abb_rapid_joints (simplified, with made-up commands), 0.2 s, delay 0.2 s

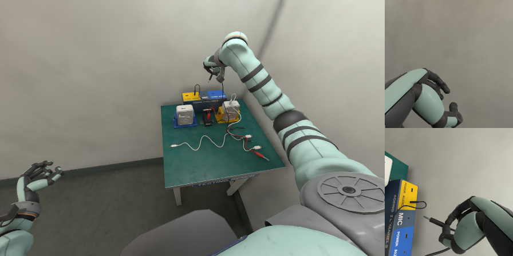R joints 52 49 -14 95 65 -96 17, 626 -335 1071, 31 -43 -85, 88 47 8, 0, tips 15 33 91, 16 45 93, 5 38 52. L joints -12 17 9 131 41 -36 81, 440 278 970, 70 -69 -19, -71 -71 -4, 12, tips 14 -22 91, 15 -56 92, 5 -36 62. Torso joints 263. Base. Head -21 45. Camera 122 -30 1385, 58 -26 -77, -36 -93 4
T_ROB_R: MoveAbsJ [51.7,49.2,-13.9,94.8,64.6,-96.0,17.2], v10, fine, tool0;
T_ROB_R: g_MoveTo 0.0;
T_ROB_R: Set_thumb [15.0,32.6,91.0];
T_ROB_R: Set_index [16.0,45.4,92.6];
T_ROB_R: Set_middle [5.5,38.2,52.3];
T_ROB_L: MoveAbsJ [-12.2,17.0,8.6,130.7,41.0,-36.1,81.3], v10, fine, tool0;
T_ROB_L: g_MoveTo 11.6;
T_ROB_L: Set_thumb [14.1,-22.0,90.6];
T_ROB_L: Set_index [14.7,-56.3,91.9];
T_ROB_L: Set_middle [4.8,-36.1,61.8];
Set_torso [263.0];
Set_base [0.0,0.0,0.0];
Set_head [-21.3,44.7];

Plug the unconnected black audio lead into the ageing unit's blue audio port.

T_ROB_R: MoveAbsJ [43.9,39.5,-2.1,81.7,44.0,-70.8,-23.2], v300, fine, tool0;
T_ROB_R: Set_thumb [17.5,50.6,78.5];
T_ROB_R: Set_index [19.5,27.8,79.1];
T_ROB_R: Set_middle [5.5,37.5,53.0];
T_ROB_L: MoveAbsJ [-12.3,17.0,8.5,130.6,41.0,-35.8,81.2], v10, fine, tool0;
T_ROB_L: Set_thumb [14.2,-22.0,91.1];
T_ROB_L: Set_index [14.7,-56.4,91.9];
T_ROB_L: Set_middle [4.8,-36.2,61.8];
Set_base [-0.1,0.0,0.0];
